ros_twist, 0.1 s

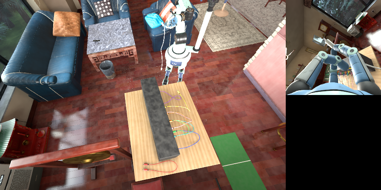R 305 -132 635, 73 -68 1, 1 -1 -100, 13, tips 0 28 99, 7 5 146, -6 5 146. Base. Camera 1326 47 1254, -46 -22 -86, -29 95 -9

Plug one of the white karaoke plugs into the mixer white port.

twist: {linear: {x: 0.000, y: 0.000, z: 0.000}, angular: {x: 0.00, y: 0.00, z: 0.00}}
gripper: {position: 0.014}
thumb: {thumb_x: 0.000, thumb_y: 0.000, thumb_z: 0.000}
index: {index_x: 0.000, index_y: 0.000, index_z: 0.000}
middle: {middle_x: 0.000, middle_y: 0.000, middle_z: 0.000}
cmd_vel: {linear: {x: -0.020, y: 0.155}, angular: {z: -0.13}}
